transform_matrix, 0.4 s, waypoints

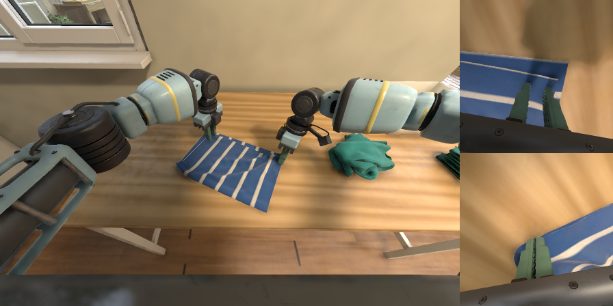R 536 -182 820, -19 13 -97, -82 53 23, 2. L 661 76 823, 0 0 -100, 84 -54 0, 20. Base. Head 0 50. Camera 210 0 1249, 64 0 -77, 0 -100 0
right matrix: -0.545 -0.816 -0.192 0.536 -0.838 0.529 0.133 -0.182 -0.007 0.234 -0.972 0.820; gripper: 0.002
left matrix: 0.543 0.840 0.002 0.661 0.840 -0.543 -0.002 0.076 -0.001 0.003 -1.000 0.823; gripper: 0.020
base: 0.000 0.000 0.000
head: 0.000 0.874

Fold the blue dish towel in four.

right matrix: -0.545 -0.816 -0.194 0.535 -0.838 0.529 0.134 -0.182 -0.007 0.235 -0.972 0.817; gripper: 0.000
left matrix: 0.543 0.840 0.002 0.661 0.840 -0.543 -0.002 0.076 -0.001 0.003 -1.000 0.820
head: 0.000 0.872
